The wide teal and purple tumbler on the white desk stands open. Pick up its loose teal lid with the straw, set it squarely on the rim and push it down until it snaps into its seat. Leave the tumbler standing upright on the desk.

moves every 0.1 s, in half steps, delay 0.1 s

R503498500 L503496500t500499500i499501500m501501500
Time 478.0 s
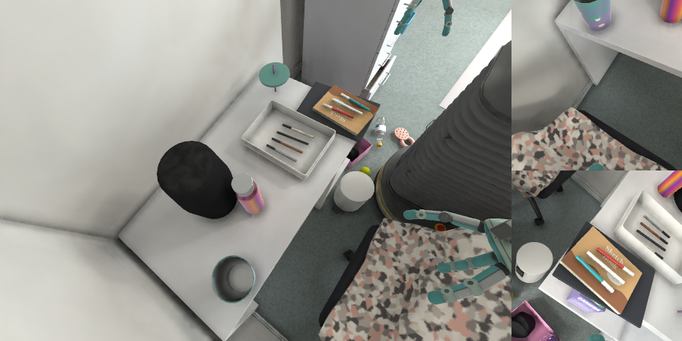C566 R607640424463559428410496543142t500418647i571541647m429541647e688639483 L566628255423563491474481595142t500582647i571459647m429459647e662619222

L494498512497504500500t500491500i492505500m508505500
L480502527494512499500t500488500i490506500m510506500
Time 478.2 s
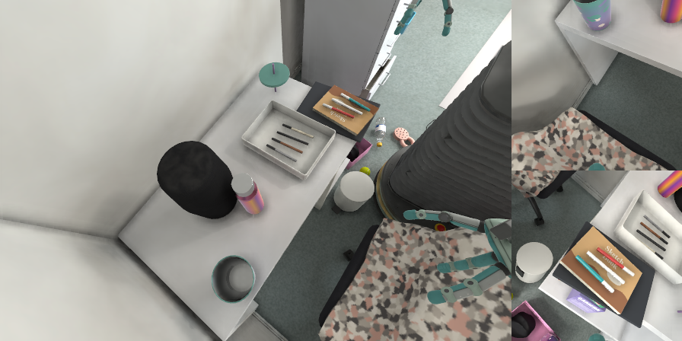C566 R607640424463559428410496543142t500418647i571541647m429541647e688639483 L565628256423563491474482595141t500579647i568461647m432461647e662619222

L458508551488520497500t500489500i490505500m510505500
L441512571482528496500t500492500i490505500m510505500
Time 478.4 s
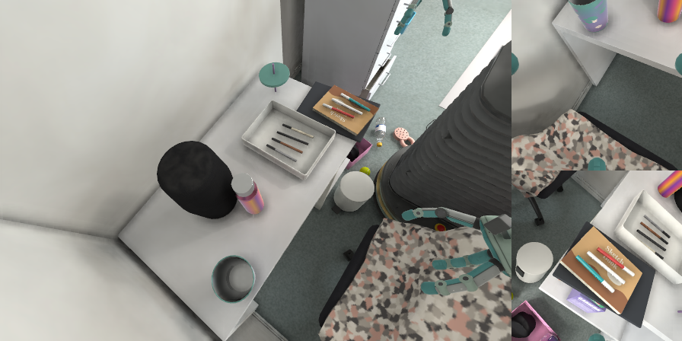C566 R607640424463559428410496543142t500418647i571541647m429541647e688639483 L562628259423563493479484596124t500570647i561465647m439465647e658618221

L428516591479534495500t500494500i490506500m510506500e385476505
L421516602478538497500t500495500i491506500m509506500
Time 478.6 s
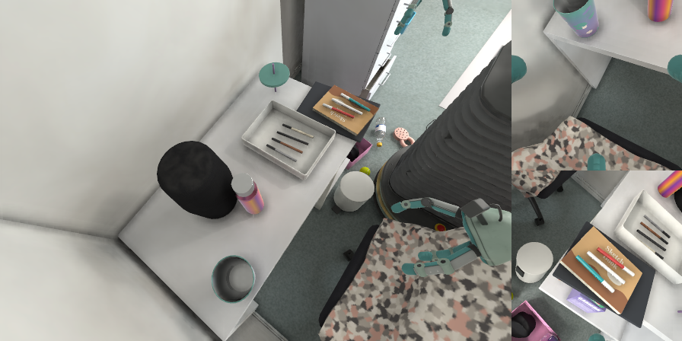C566 R607640424463559428410496543142t500418647i571541647m429541647e688638483 L556630266423564496487490599112t500566647i555468647m445468647e649615222

L421516608479540498500t500495500i491506500m509506500
L422518610477538499500t500493500i490506500m510506500
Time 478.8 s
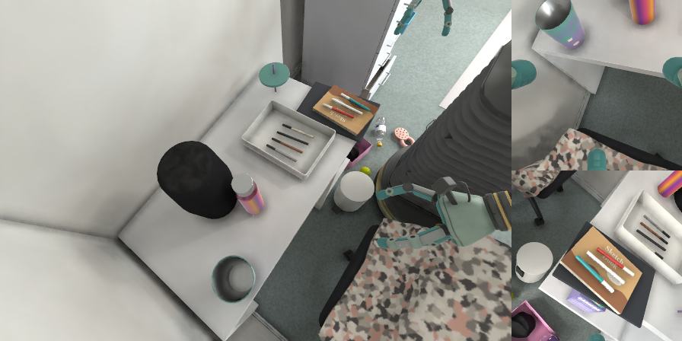C566 R607640424463559428410496543142t500418647i571541647m429541647e689638483 L549631275424565501499497600102t500563647i549472647m451472647e638613223

L424520613477538499500t500492500i490505500m510505500e366492541
L425518614477536499500t500491500i490506500m510506500
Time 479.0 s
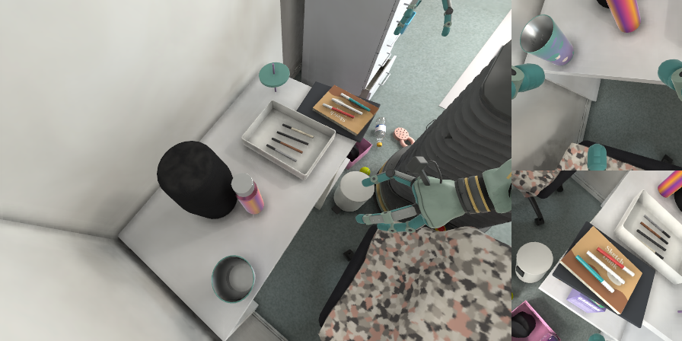C566 R607640424463559428410496543142t500418647i571541647m429541647e689638483 L542633285424565505510504599089t500558647i543475647m457475647e627611226

L429518617478536501500t500491500i490506500m510506500
L432518617480536503500t500492500i490506500m510506500
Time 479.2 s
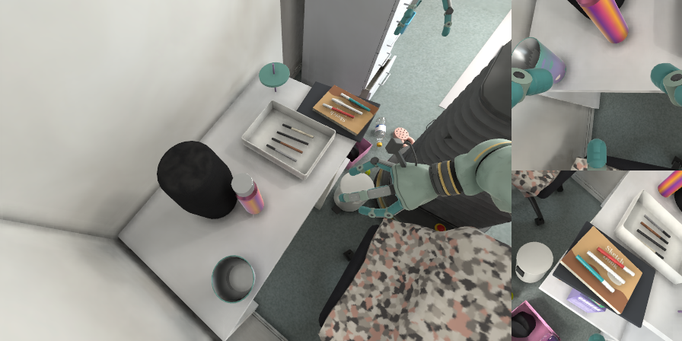C566 R607640424463559428410496543142t500418647i571541647m429541647e689639483 L536635295425566509521510597076t500552647i537479647m463479647e616612231

L436520619480536503500t500492500i489506500m511506500
L437520621480534503500t500488500i489506500m511506500
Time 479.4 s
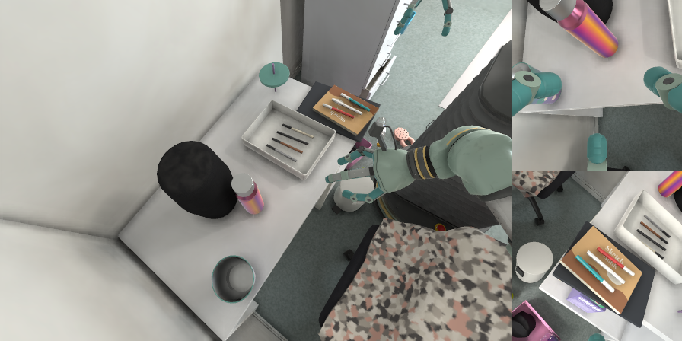C566 R607640424463559428410496543142t500418647i571541647m429541647e689638483 L530637305426566513531516594064t500547647i531482647m469482647e606612236

L441520623480534503500t500488500i489506500m511506500
L442520624481534504500t500487500i495503500m505503500
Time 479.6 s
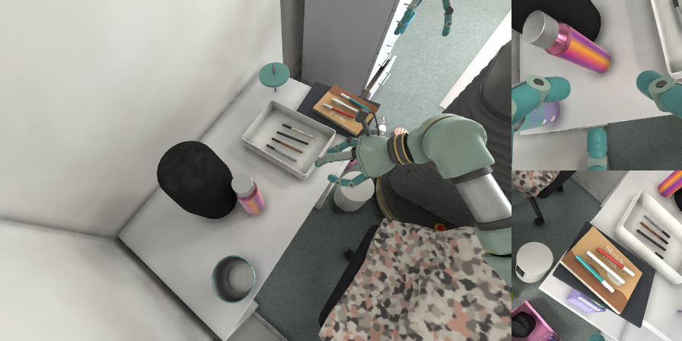C566 R607640424463559428410496543142t500418647i571541647m429541647e689638483 L525639315427567516540522589048t500539647i525486647m475486647e597614244

L446520626482534506500t500487500i495503500m505503500
L449520627482532506500t500493499i498501499m502501499
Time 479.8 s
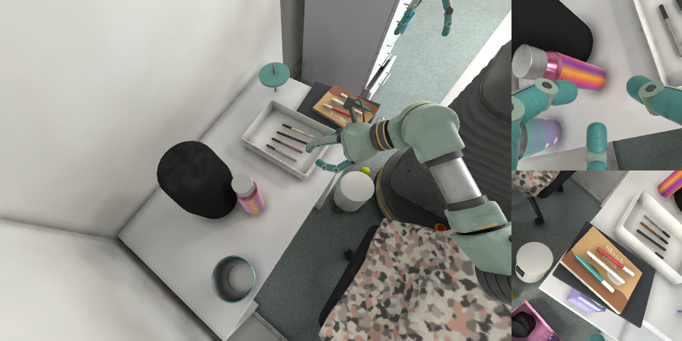C566 R607640424463559428410496543142t500418647i571541647m429541647e689638483 L520642326428567519548527583039t500531647i522487647m478487647e589617251

L455520628482532506500t500492497i487508495m513508495e421518602
L458520628482532506500t500495500i499501500m501501500e430514604
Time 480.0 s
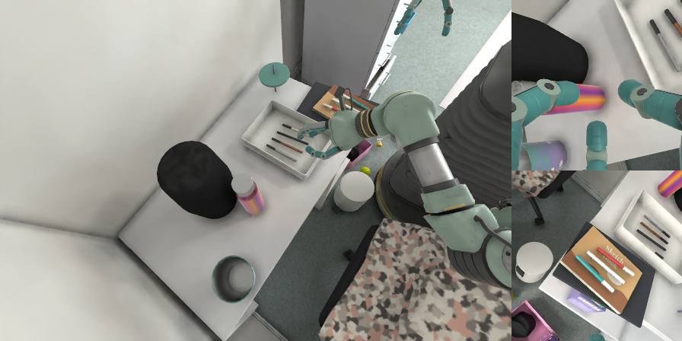C566 R607640424463559428410496543142t500418647i571541647m429541647e689638483 L515644337430567522555532577030t500527646i519489646m482489646e582619260

L459520630483532507500t500493498i492505497m508505497
L462522630483532507500t500486495i486508492m514508492
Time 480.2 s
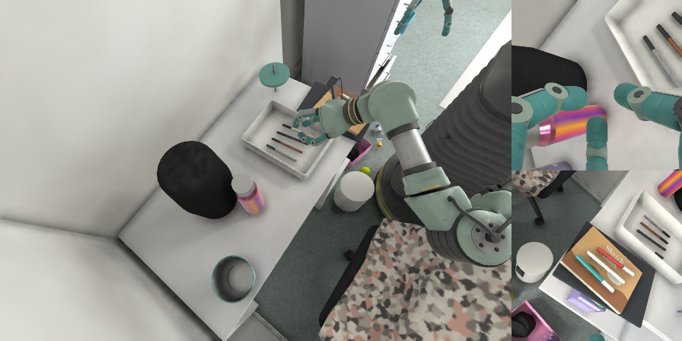C566 R607640424463559428410496543142t500418647i571541647m429541647e689638483 L511646348431567526562537570023t500523646i516491645m484491645e576619268

L466522632484530509500t500499500i500499500m500499500
L470522631484530509500t500505503i509494504m491494504
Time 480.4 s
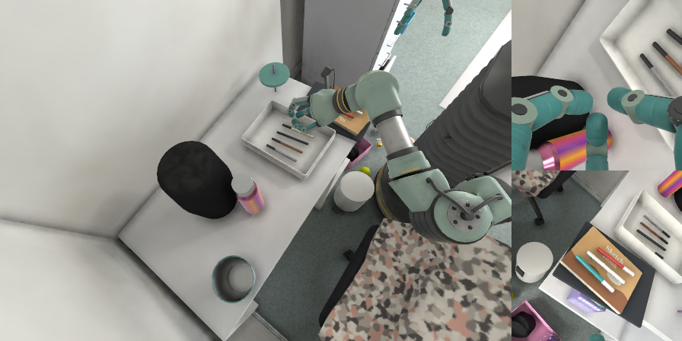C566 R607640424463559428410496543142t500418647i571541647m429541647e689638483 L508648359432567528567542562006t500515643i508496641m492496641e572621277

L474522633484530509500
L477524634484532509500
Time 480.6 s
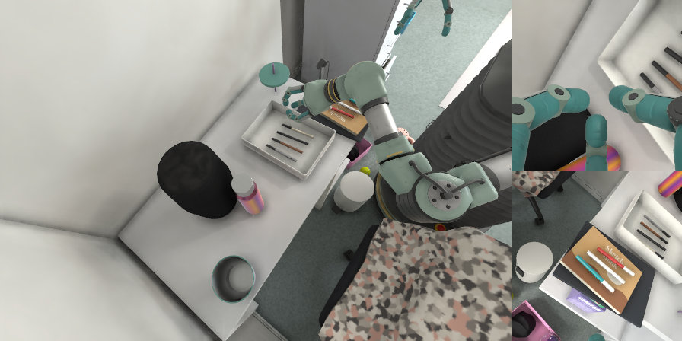C566 R607640424463559428410496543142t500418647i571541647m429541647e689638483 L505650371433567531571546554025t500522646i517490646m483490646e569622287

L481522636484530509500i503499501m497499501
L484524633485530511500
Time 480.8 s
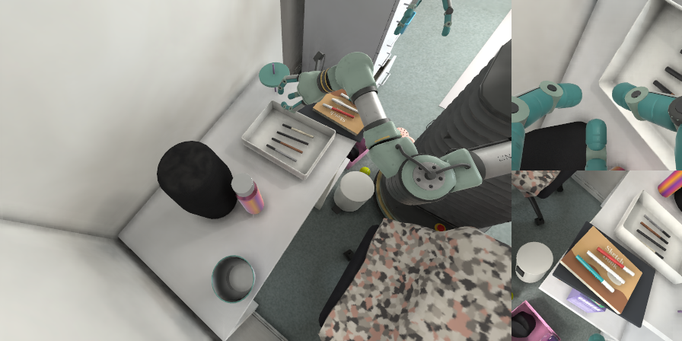C566 R607640424463559428410496543142t500418647i571541647m429541647e689638483 L503652382434567534574550545029t500523647i519489647m481489647e566623296

L488522635485530511500
L491524636485530511500
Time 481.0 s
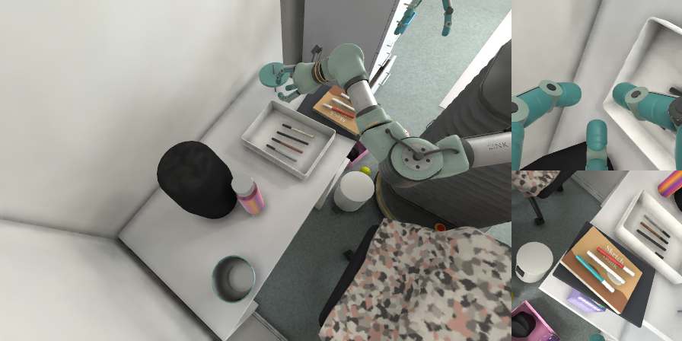C566 R607640424463559428410496543142t500418647i571541647m429541647e689638483 L502655394435567537576554536030t500523647i520489647m480489647e565624306

L495524635485530511500
L498524636487530512500
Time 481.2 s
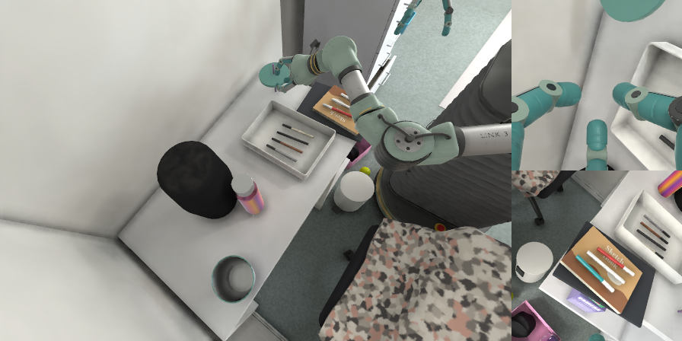C566 R607640424463559428410496543142t500418647i571541647m429541647e689638483 L501657406437567539577557526030t500523647i520489647m480489647e565624317

L502524628488528511500
L504524621488526511500
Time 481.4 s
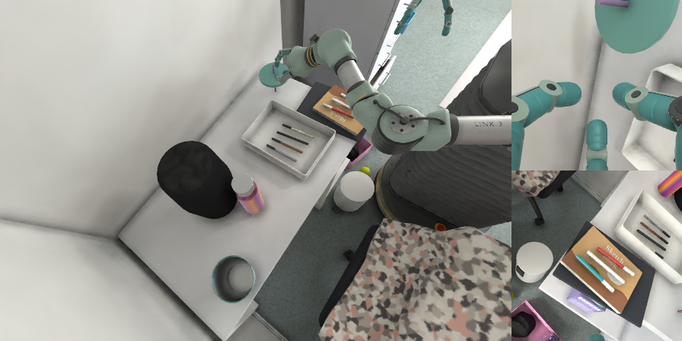C566 R607640424463559428410496543142t500418647i571541647m429541647e689638483 L501659417438566542577561517030t500523647i520489647m480489647e566625328

L506520600492522509500
L508514578493518508500
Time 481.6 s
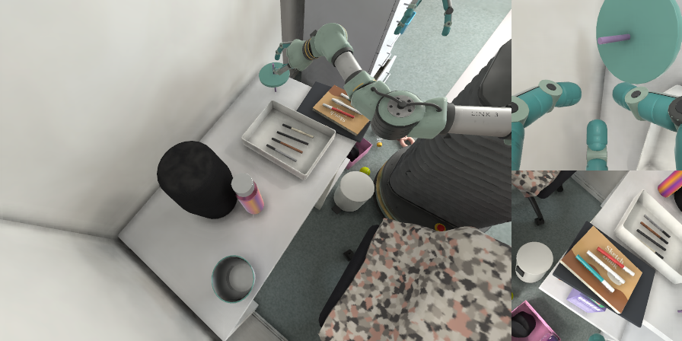C566 R607640424463559428410496543142t500418647i571541647m429541647e689638483 L501662427440566544577563510030t500523647i520489647m480489647e568625337

L506508548496512505500
L505502524
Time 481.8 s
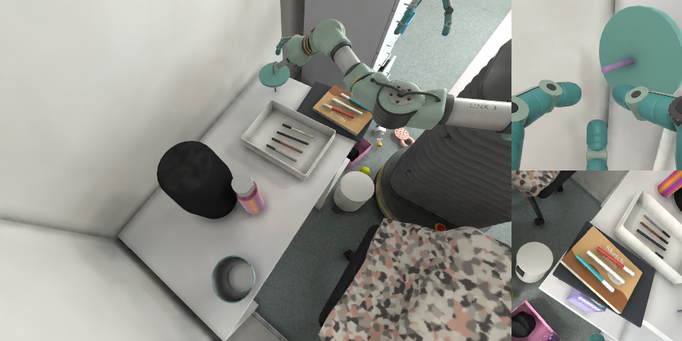C566 R607640424463559428410496543142t500418647i571541647m429541647e689638483 L501663432441566546576565505030t500523647i520489647m480489647e570625342

hold
hold
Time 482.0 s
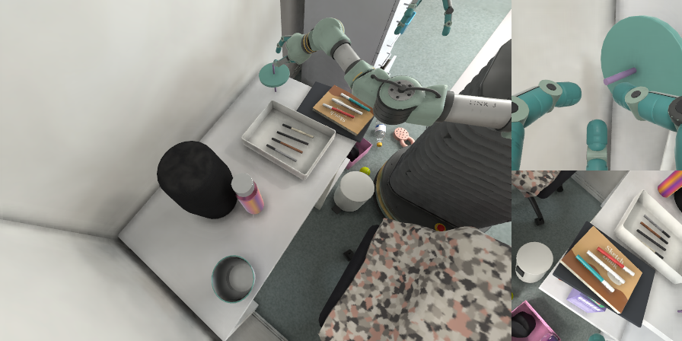C566 R607640424463558428410496543142t500418647i571541647m429541647e689638483 L501663433441566546576565504030t500523647i520489647m480489647e570626344

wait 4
L504494495
hold
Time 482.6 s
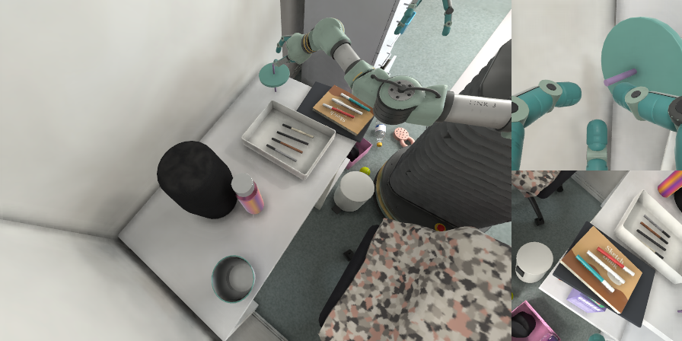C566 R607640424463558428410496543142t500418647i571541647m429541647e689638483 L501663433441566547576565505030t500523647i520489647m480489647e570626343

hold
hold
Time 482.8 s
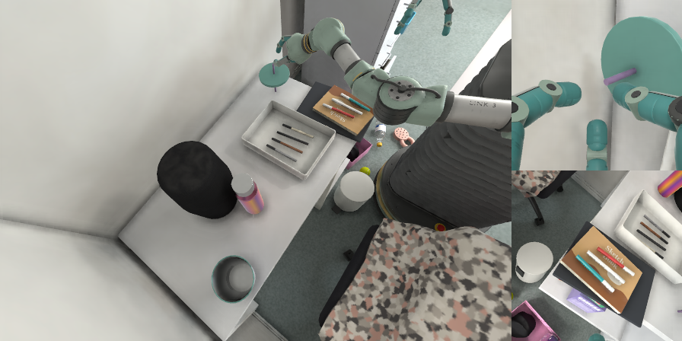C566 R607640424463558428410496543142t500418647i571541647m429541647e689638483 L501663433441566546576565505030t500523647i520489647m480489647e570625343

hold
L493500508506500508500
L480508517512500516500
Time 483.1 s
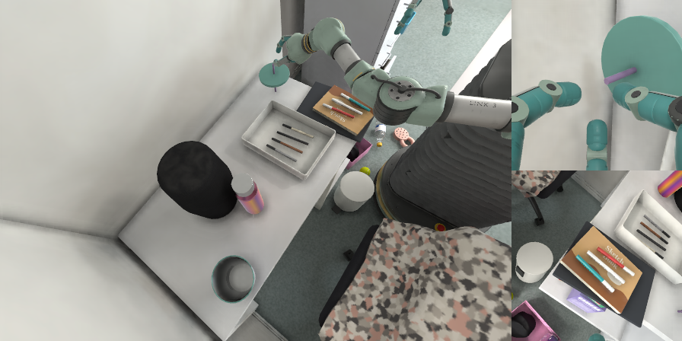C566 R607640424463558428410496543142t500418647i571541647m429541647e689638483 L501663433441566547576565505030t500523647i520489647m480489647e570626343

L474524522520500527500
L474536519523500531500
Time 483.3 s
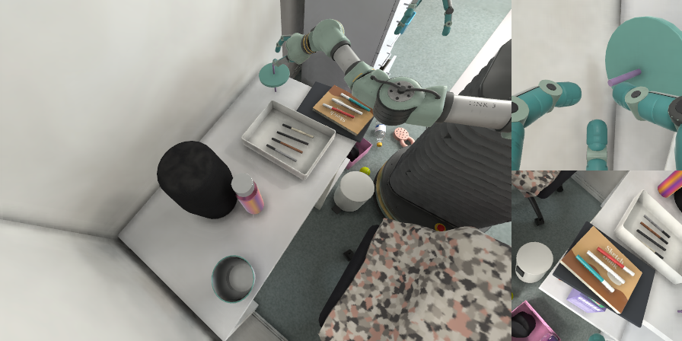C566 R607640424463559428410496543142t500418647i571541647m429541647e689638483 L499663435437561549572569507030t500523647i520489647m480489647e571629344

L485552513518500524500
L492558509511500515500
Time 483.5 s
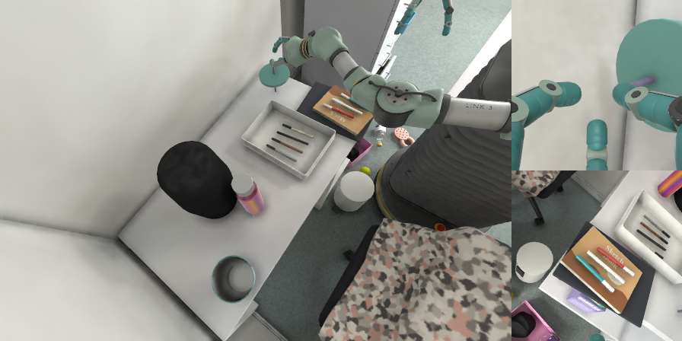C566 R607640424463558428410496543142t500418647i571541647m429541647e689638483 L497667437432552552566574512030t500523647i520489647m480489647e572635344

L498554504
L500544500
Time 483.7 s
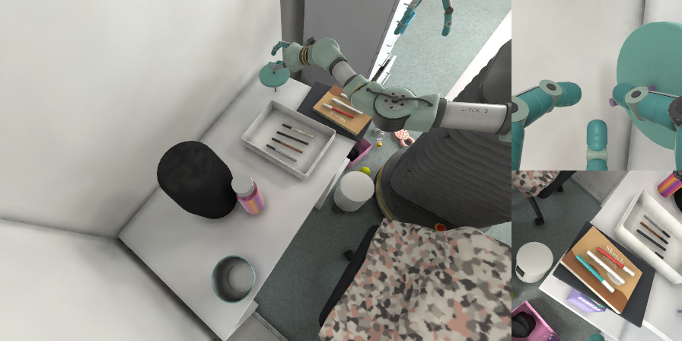C566 R607640424463559428410496543142t500418647i571541647m429541647e689638483 L496672438431548554563576514030t500523647i520489647m480489647e574638346

L503524498
hold
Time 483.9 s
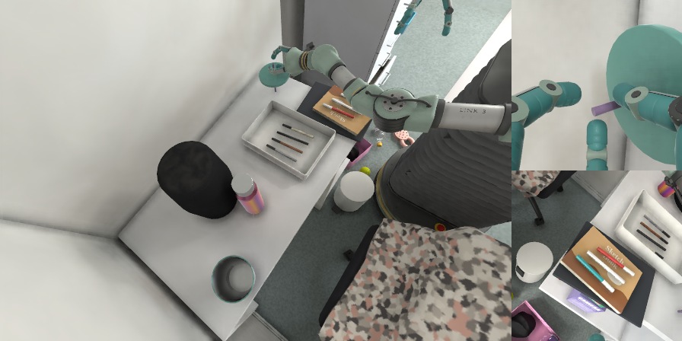C566 R607640424463558428410496543142t500418647i571541647m429541647e689638483 L495676438430547554563576514030t500523647i520489647m480489647e574640346

hold
L503496498
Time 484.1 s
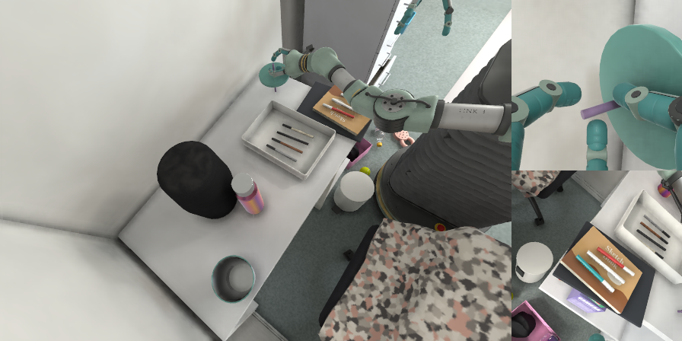C566 R607640424463558428410496543142t500418647i571541647m429541647e689638483 L496677438430547554563577514030t500523647i520489647m480489647e574640346

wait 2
Lt500495500i496502500m504502500
Li495502500m505502500
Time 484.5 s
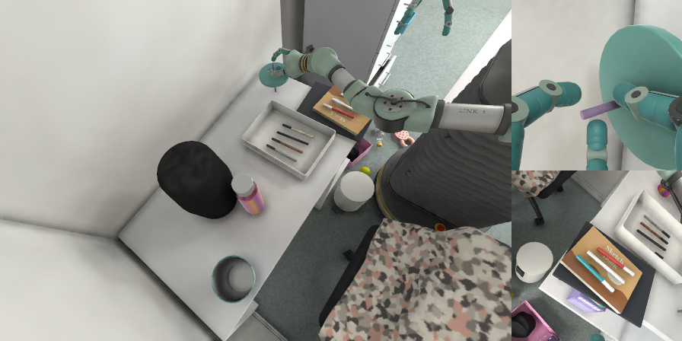C566 R607640424463558428410496543142t500418647i571541647m429541647e689638483 L496677438430547554563577514030t500523647i520489647m480489647e574640346

Lt500494500i495503500m505503500
Lt500494500i495503500m505503500
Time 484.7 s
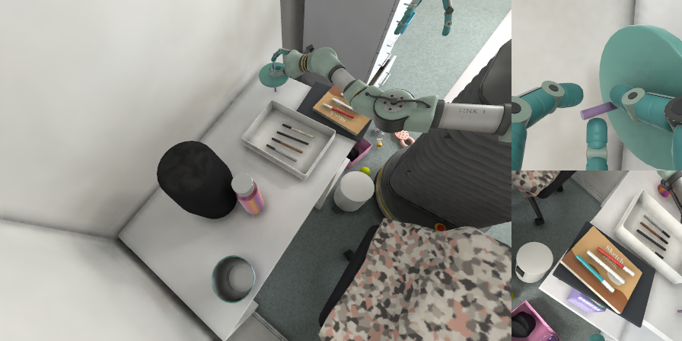C566 R607640424463558428410496543142t500418647i571541647m429541647e689638483 L496677438430547554563577514022t500519647i517490647m484490647e574640346

Lt500495500i495503500m505503500
Lt500494500i495503500m505503500
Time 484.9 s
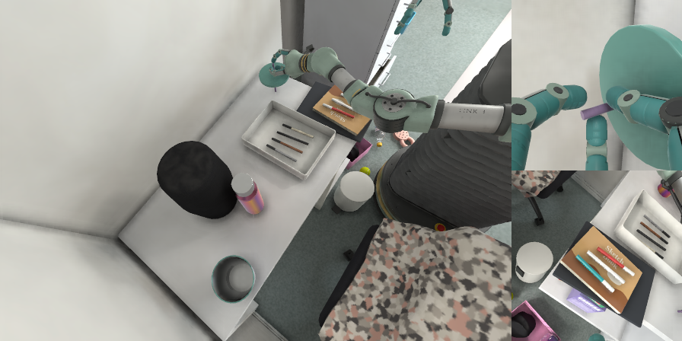C566 R607640424463558428410496543142t500418647i571541647m429541647e689638483 L496677438430547554563577514016t500515647i514492647m486492647e574640346

Lt500494500i495503500m505503500
Lt500498499i498501499m502501499
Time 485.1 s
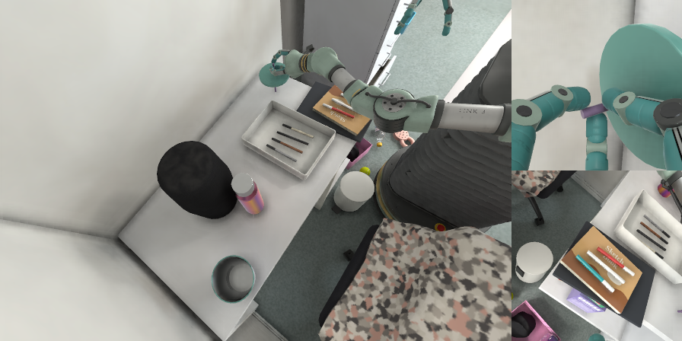C566 R607640424463558428410496543142t500418647i571541647m429541647e689638483 L496677438430547554563577514011t500512647i512493647m488493648e574640346

Lt500497497i494503496m506504496
Lt500496497i493503496m508505495
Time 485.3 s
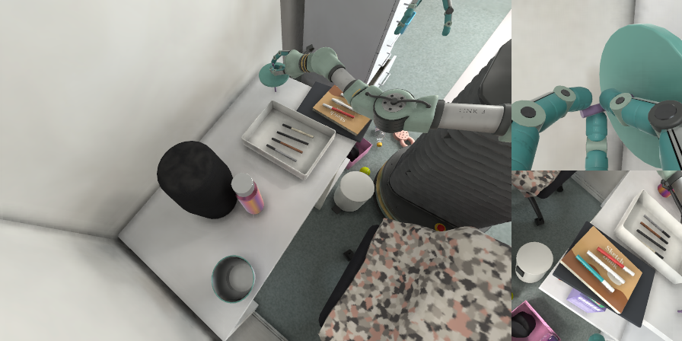C566 R607640424463558428410496543142t500418647i571541647m429541647e689638483 L496677438430547554563577514010t500512647i511494647m488493648e574640346

Li494502497m507504496
Li496501498
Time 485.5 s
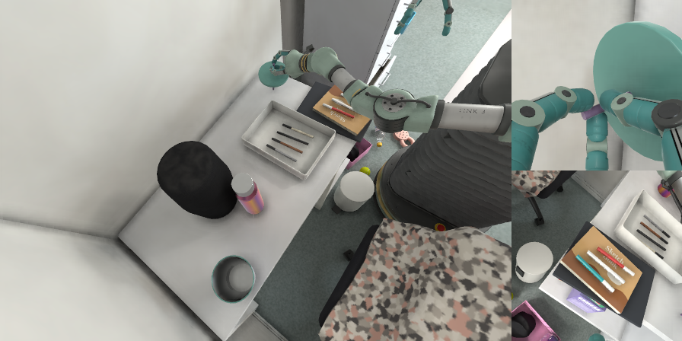C566 R607640424463558428410496543142t500418647i571541647m429541647e689638483 L496677438430547554563577514007t500511646i510495646m489494647e574640346

hold
hold
